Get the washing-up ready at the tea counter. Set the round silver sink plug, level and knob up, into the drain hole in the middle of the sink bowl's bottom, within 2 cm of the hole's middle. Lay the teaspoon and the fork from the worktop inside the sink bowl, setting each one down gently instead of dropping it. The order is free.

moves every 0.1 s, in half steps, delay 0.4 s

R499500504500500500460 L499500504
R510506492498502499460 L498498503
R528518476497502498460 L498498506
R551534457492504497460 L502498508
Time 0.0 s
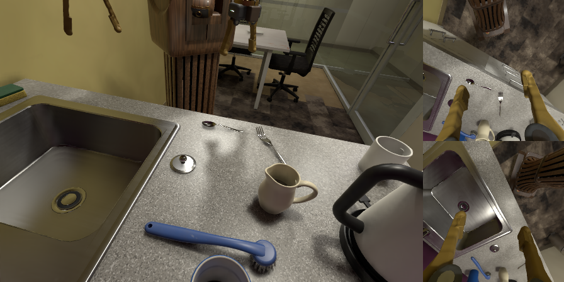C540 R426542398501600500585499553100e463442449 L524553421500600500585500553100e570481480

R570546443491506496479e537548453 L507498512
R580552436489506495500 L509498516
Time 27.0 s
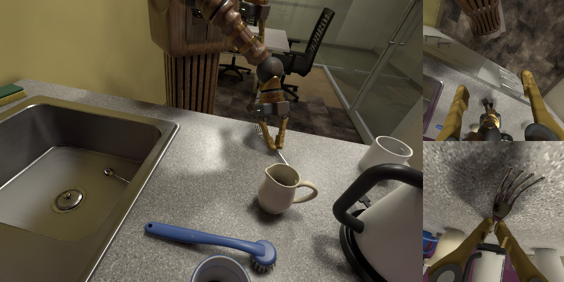C540 R552596360518583447594500533006e482506419 L533553433500600500585500553100e582478489

hold
hold
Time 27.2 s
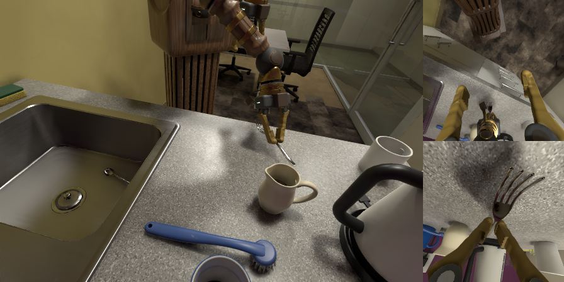C540 R551591360518583447594500533006e480503418 L533553433500600500585500553100e582479489

hold
hold
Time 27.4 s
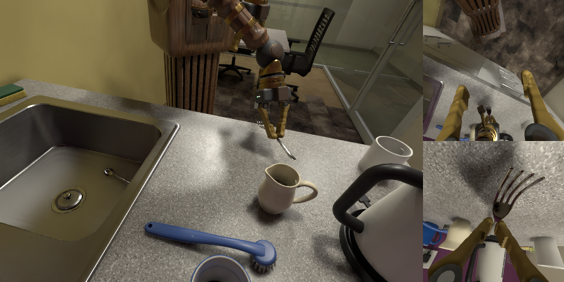C540 R550588360518583447594500533006e479501417 L533553433500600500585500553100e582479489

hold
R496496509
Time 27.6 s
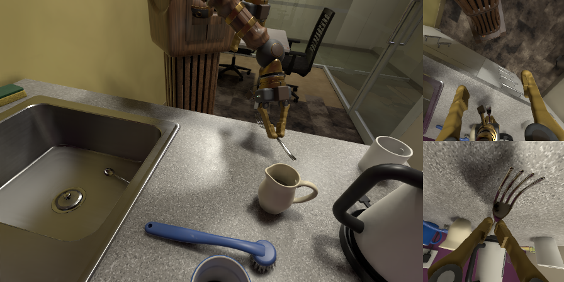C540 R551588360518583447594500533006e479501417 L533553433500600500585500553100e582479489

hold
hold
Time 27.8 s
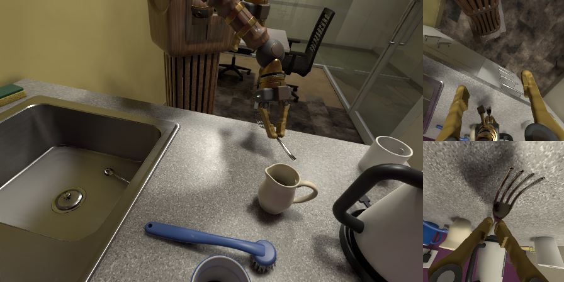C540 R550588360518583447594500533006e479501417 L533553433500600500585500553100e582479489

R462496503498498499500
R426494498498496499500
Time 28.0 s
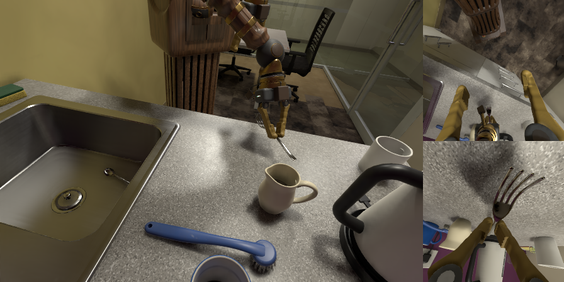C540 R551588360518583447594500533006e479501417 L533553433500600500585500553100e582479489

R391492494500492500500
R374492494502490501500e422474459
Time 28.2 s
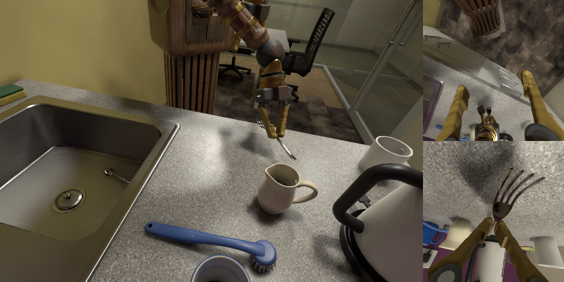C540 R551588360518583447594500533006e479501417 L533553433500600500585500553100e582479489

R365494496502490501500e410478458
R362496493502492501500e408486462
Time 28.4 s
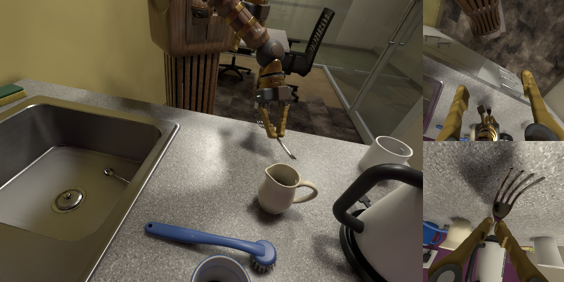C540 R550588360518583447594500533006e478500417 L533553433500600500585500553100e582479489

R360498492502492501500e406490468
R360498492501492503500
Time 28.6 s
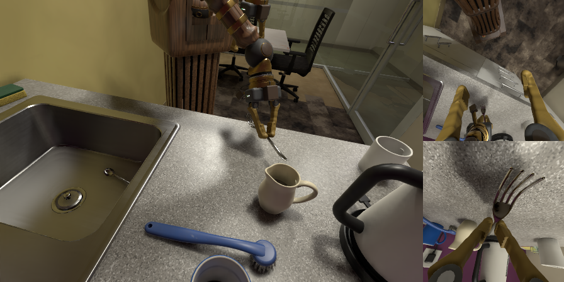C540 R541588359520582447594500535006e473494414 L533553433500600500585500553100e582479489

R360498492499490502500
R362498493500490500500
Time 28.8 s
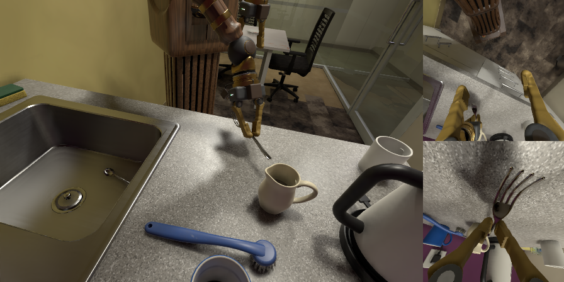C540 R530587358522583448592500538006e464489411 L533553433500600500585500553100e582479489

R362498493500490500500
R361496491502492501500
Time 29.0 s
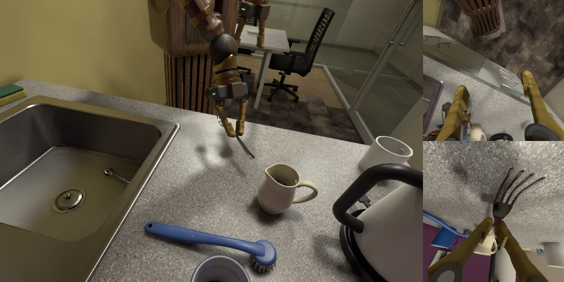C540 R519587357523583449591500541006e454486408 L533553433500600500585500553100e582478489

R363496492502492501500
R364496490502490501500
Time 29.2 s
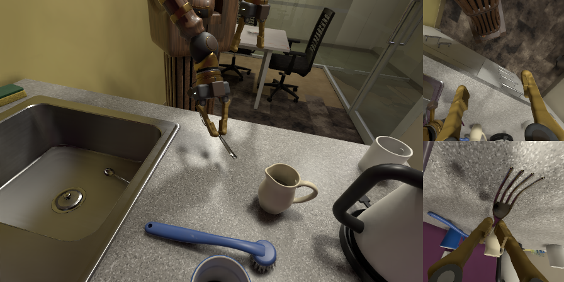C540 R508587356524583449590500543006e443484406 L533553433500600500585500553100e582479489

R363498492501490503500e438494513
R361498491499490502500e448492516
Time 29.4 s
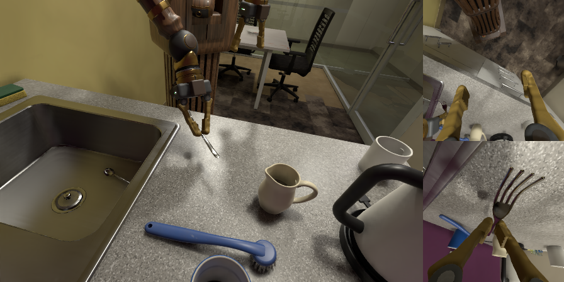C540 R496586355527582450589500546006e431484405 L533553433500600500585500553100e582479489

R363504492499492502500e458496515
R364512490500490500500
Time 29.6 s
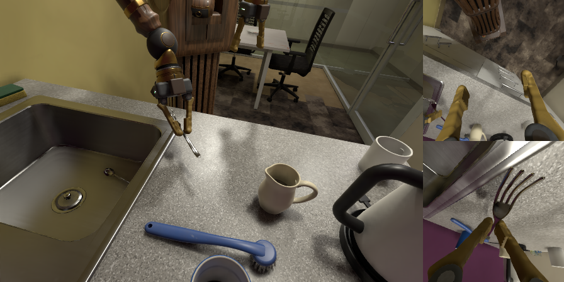C540 R485586353528582451587499549006e420483406 L533553433500600500585500553100e582479489

R369528491502490501500
R373544489501490503500
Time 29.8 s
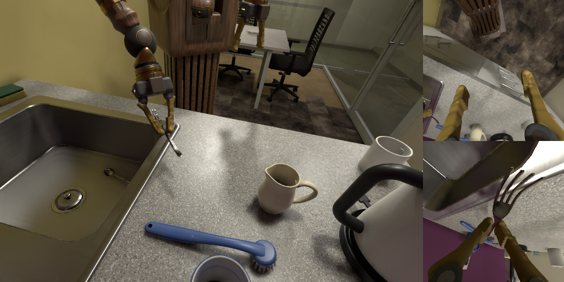C540 R474585352530582452585499552006e410483408 L533553433500600500585500553100e582479489

R385566492501490503500
R398582494499490502500
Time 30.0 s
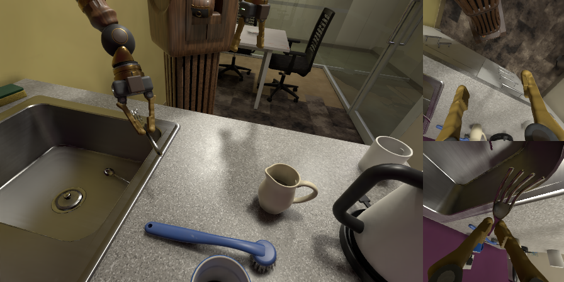C540 R462585351531582452584500554006e402482412 L533553433500600500585500553100e582478489

R416600496499488502500
R429610498499490502500
